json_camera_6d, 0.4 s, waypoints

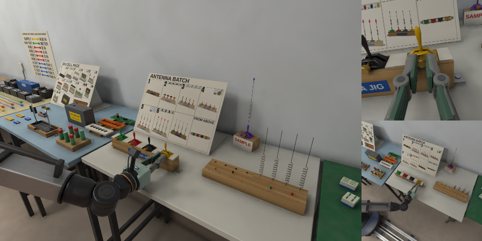R -74 129 733, 56 -35 75, 83 31 -47, 10. Base. Camera 476, -2 -91 -41
{"arm": {"position": [-0.074, 0.129, 0.733], "rotation": [0.071, -0.884, -0.462, 0.827, 0.311, -0.469], "gripper": 0.010}, "base": [0.000, 0.000, 0.000]}

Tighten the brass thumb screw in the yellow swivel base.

{"arm": {"position": [-0.075, 0.129, 0.733], "rotation": [0.792, -0.043, -0.609, 0.246, 0.936, 0.253], "gripper": 0.006}, "base": [0.000, 0.000, 0.000]}
